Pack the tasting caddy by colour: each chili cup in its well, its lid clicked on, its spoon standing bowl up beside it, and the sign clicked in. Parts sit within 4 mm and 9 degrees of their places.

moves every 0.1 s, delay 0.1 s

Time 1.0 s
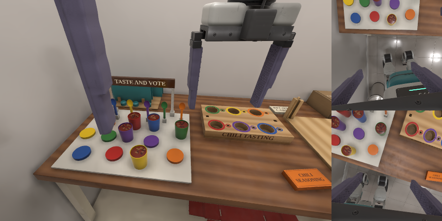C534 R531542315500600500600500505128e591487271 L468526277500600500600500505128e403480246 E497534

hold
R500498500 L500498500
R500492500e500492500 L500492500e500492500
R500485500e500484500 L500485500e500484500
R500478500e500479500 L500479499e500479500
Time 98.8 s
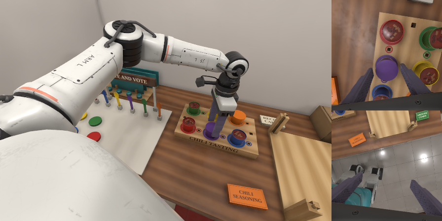C543 R585538228500600500574500433128e601495158 L548612346500600500505500600072e475529338 E543542

L460481500
L450487500
L446493500
L445497500
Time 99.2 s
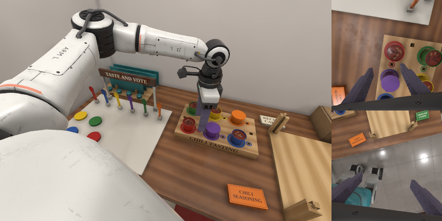C543 R585538228500600500574500433128e601495158 L528604346501600500505500600072e453525341 E543542

L445499500
L445500499
L445501500e448505488
L445501500
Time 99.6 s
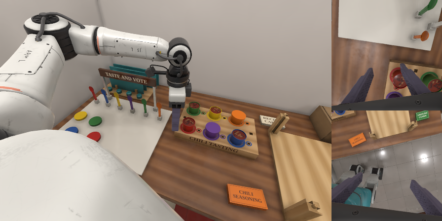C543 R585538228500600500574500433128e601495158 L506604345501600500505500600072e435527339 E543542

L446500500
L445500499
L446500500
L446500500
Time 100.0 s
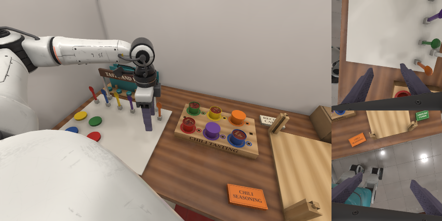C543 R585538228500600500574500433128e601495158 L482604345501600500505500600072e411532330 E543542

L446500500
L446500500
L445501500
L445501500e474525459
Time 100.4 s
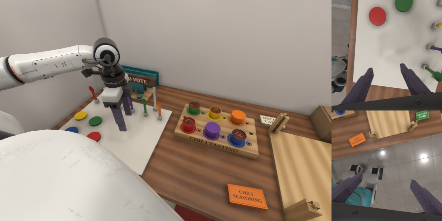C543 R585538228500600500574500433128e601495158 L459604345501600500505500600072e393542314 E543542

L445503500
L447507501
L448512501e484504462
L454522500e488501467
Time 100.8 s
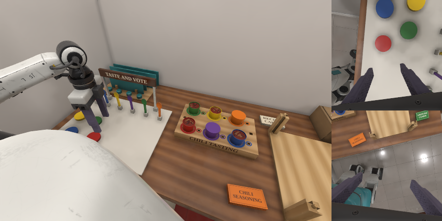C543 R585538228500600500574500433128e601495158 L435606345501600500505500600072e383552295 E543542

L463531500e492504473
L478531500
L491524500
L498513500
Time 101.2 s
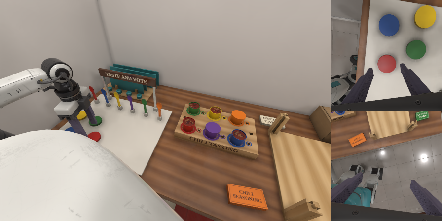C543 R585538228500600500574500433128e601495158 L421618345500600499505501600072e379552283 E543542

L500504500
hold
hold
L501505500
L501511500
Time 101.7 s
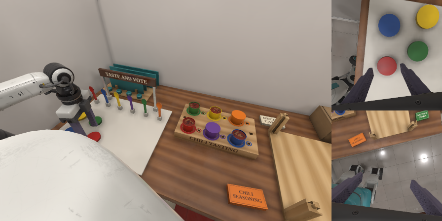C543 R585538228500600500574500433128e601495158 L421621345500600500505500600072e379552283 E543542

L500516500
L500518501e501504501
L501514500
L500508500
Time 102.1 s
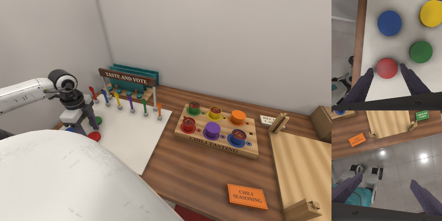C543 R585538228500600500574500433128e601495158 L421627345500600499505501600072e379552284 E543542

L500504500
hold
hold
L500500500500500500480
